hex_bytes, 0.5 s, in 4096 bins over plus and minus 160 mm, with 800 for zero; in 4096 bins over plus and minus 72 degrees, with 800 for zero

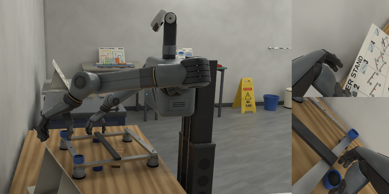R -280 655 1895, 0 100 0, -85 0 -53, 69, tips 17 4 124, 27 90 125, 6 90 125, -16 90 121. L -294 387 1074, 0 100 -1, 100 0 -7, 62, tips 16 -8 123, 27 -86 125, 6 -86 125, -16 -86 121. Base. Camera 712, 1 22 98, 100 -3 0

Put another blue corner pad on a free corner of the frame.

7F17FC9AD80380280E6028008408018057DF8018007BE8008087B180080080080080080080059F800800800800800800800800800800800800800800800
